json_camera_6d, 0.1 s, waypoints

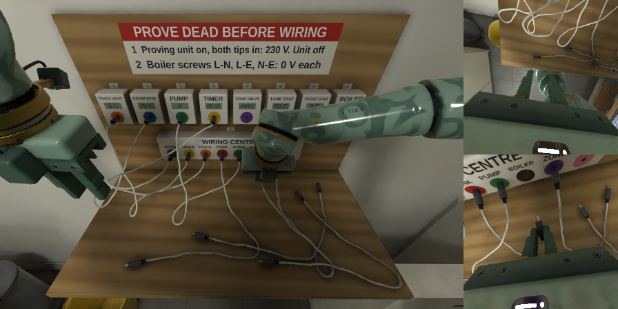R 80 59 524, 1 46 89, 100 0 -1, 13. L -214 52 295, 3 69 72, 100 4 -9, 30. Base. Head 0 39. Camera 593, 0 -78 -63
{"right": {"position": [0.080, 0.059, 0.524], "rotation": [0.003, -0.887, 0.462, 1.000, 0.000, -0.006], "gripper": 0.013}, "left": {"position": [-0.214, 0.052, 0.295], "rotation": [0.088, -0.724, 0.684, 0.996, 0.041, -0.085], "gripper": 0.030}, "base": [0.000, 0.000, 0.000], "head": [-0.001, 0.681]}

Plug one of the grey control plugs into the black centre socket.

{"right": {"position": [0.074, 0.026, 0.570], "rotation": [-0.004, -0.891, 0.454, 1.000, -0.001, 0.007], "gripper": 0.000}, "left": {"position": [-0.214, 0.052, 0.295], "rotation": [0.088, -0.729, 0.679, 0.996, 0.040, -0.086], "gripper": 0.030}, "base": [0.000, 0.000, 0.001], "head": [0.001, 0.680]}
